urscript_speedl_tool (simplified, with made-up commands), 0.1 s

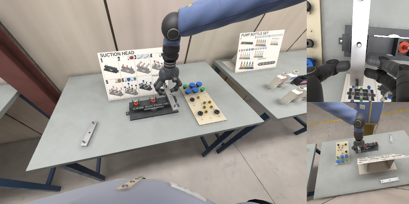R 85 487 501, 2 100 -6, -98 1 -21, 31, tips 0 -28 158, 15 26 160, -15 25 160. Base. Camera 576, 0 76 65, 100 0 0

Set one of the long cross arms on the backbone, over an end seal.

speedl(in_tool([0.000, 0.000, 0.000, 0.00, 0.00, 0.00]), a=5)
rq_move(189)
set_thumb([0.000, 0.000, 0.000])
set_index([0.000, 0.000, 0.000])
set_middle([0.000, 0.000, 0.000])
set_base([0.000, 0.000, 0.00])
